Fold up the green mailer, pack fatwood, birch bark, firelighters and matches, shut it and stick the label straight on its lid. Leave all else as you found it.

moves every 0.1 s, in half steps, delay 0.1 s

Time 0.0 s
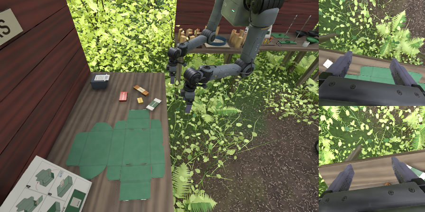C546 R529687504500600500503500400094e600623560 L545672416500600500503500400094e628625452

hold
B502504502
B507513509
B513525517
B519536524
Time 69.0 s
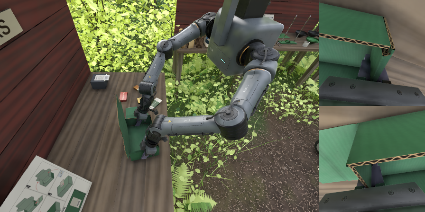C546 R468713412466593490526499403014e513615482 L482710354467594491524499403013e565607334

L500500500
L500502500
L504510501
L506520501
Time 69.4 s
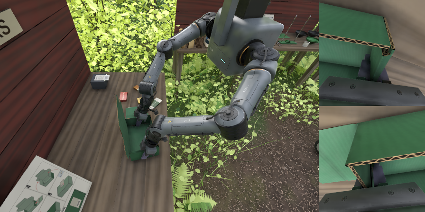C546 R468713411466593489526499403014e513615482 L483711354467594492524500403013e565608334

L510524502
L512534502
L516540503500500500504
L518544503
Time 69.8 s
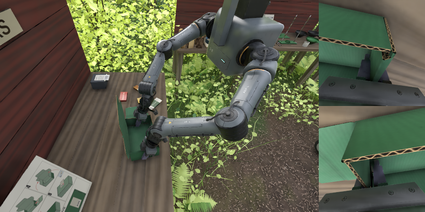C546 R467713411466593489526499403014e513615482 L482712354466594492524500403013e565609334

hold
hold
hold
hold
hold
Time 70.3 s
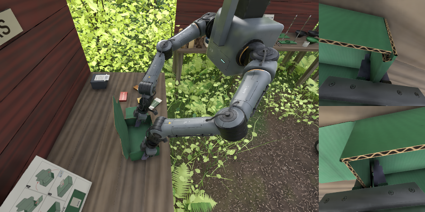C546 R467713411466593489526499403014e513615482 L483712354467594492524500403013e565609334

hold
hold
R507502505502500500500
hold
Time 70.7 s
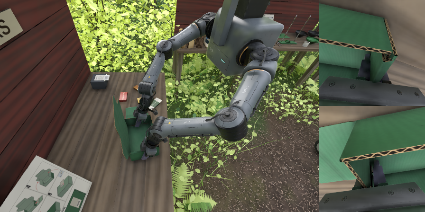C546 R467713411466593489526499403014e513615482 L483712354467594492524500403013e565609334

hold
hold
hold
L518538503500502500507
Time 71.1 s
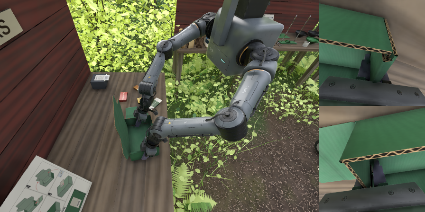C546 R467713411465593490526499403014e513615481 L483712354467594492524500403013e565609334

hold
hold
L516538503
hold
